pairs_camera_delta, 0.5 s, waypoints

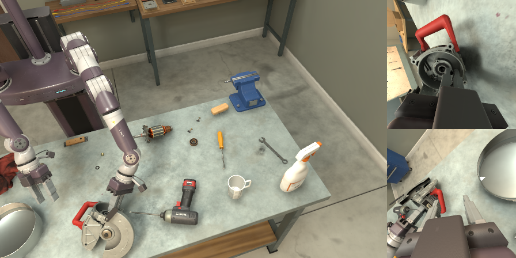R -529 250 1018, 30 91 30, -93 20 31, 56. L -311 308 1095, -35 93 14, 49 6 87, 8. Base. Camera 2007, -3 -62 -78

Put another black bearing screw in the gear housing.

R: position x=+0 y=+0 z=+0 | L: position x=+0 y=-1 z=+0 rotation rx=-0.2 ry=-0.1 rz=+0.0 grip=-1 | base forward=+0 left=+0 turn_left=+0.0
